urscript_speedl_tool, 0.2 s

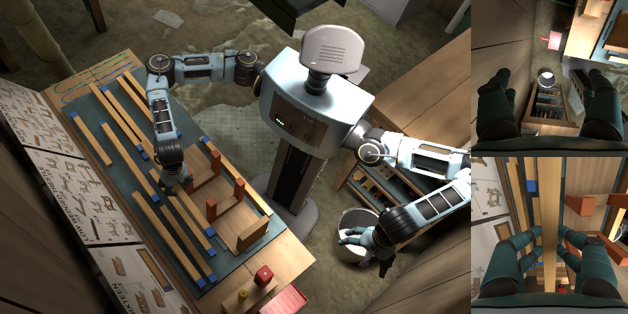R -135 1168 550, 0 100 0, 79 0 61, 19, tips 19 -17 131, 19 18 131, -19 18 131, -19 -17 131. L 410 1042 301, 0 100 0, -75 0 66, 112, tips 19 66 131, 19 -66 131, -19 -66 131, -19 66 131. Base. Camera 1414, 4 87 50, 100 -5 0

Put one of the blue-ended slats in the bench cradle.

speedl(in_tool([-0.029, 0.106, 0.001, 0.00, 0.00, 0.00]), a=5) # right
rq_move(246) # right
set_thumb([0.000, 0.000, 0.000]) # right
set_index([0.000, 0.000, 0.000]) # right
set_middle([0.000, 0.000, 0.000]) # right
set_ring([0.000, 0.000, 0.000]) # right
speedl(in_tool([0.000, 0.000, 0.000, 0.00, 0.00, 0.00]), a=5) # left
rq_move(0) # left
set_thumb([0.000, 0.000, 0.000]) # left
set_index([0.000, 0.000, 0.000]) # left
set_middle([0.000, 0.000, 0.000]) # left
set_ring([0.000, 0.000, 0.000]) # left
set_base([0.000, 0.000, 0.00])
